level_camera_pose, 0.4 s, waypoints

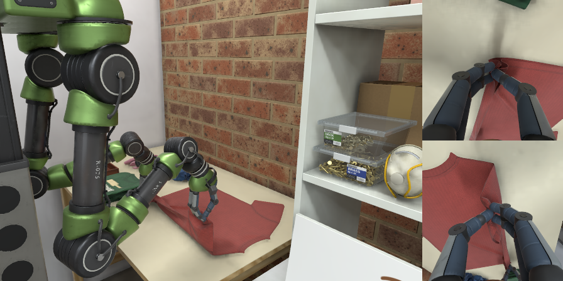R -27 487 879, -1 100 0, -87 -1 -49, 0, tips 0 -7 145, 12 4 147, -12 4 147. L -241 543 1152, 0 100 0, 71 0 71, 0, tips 0 6 144, 12 -5 147, -12 -4 147. Base. Camera 587, 0 27 96, 100 0 0
R493622470499600500413499451000t500500500i500500500m500500500 L440636538500600500571500571000t500500500i500500500m500500500 B500500500

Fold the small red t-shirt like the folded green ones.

R507625480500600500414501449000t500530480i500473484m500475485 L444637541500600500570500572000t500471481i500527484m500525485
